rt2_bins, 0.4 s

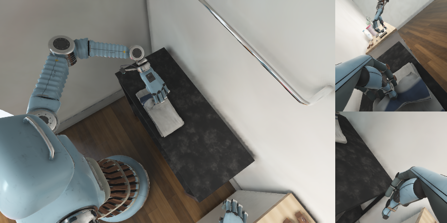R 453 -413 153, 0 0 -100, 87 48 0, 32, tips 16 65 127, 25 113 127, 7 114 127, -11 114 122, -28 116 107. L 507 186 114, 0 0 -100, -5 100 0, 0, tips 16 -79 123, 24 -95 128, 6 -95 127, -11 -90 122, -28 -93 106. Camera 328 -191 1015, 20 29 -94, 83 -55 0

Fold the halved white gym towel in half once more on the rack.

0 128 128 128 128 128 128 180 128 128 128 128 128 128 128 128 128 128 128 128 128 128 128 129 165 90 128 128 128 255 128 128 128 128 128 128 128 128 128 128 128 128 128 128 128
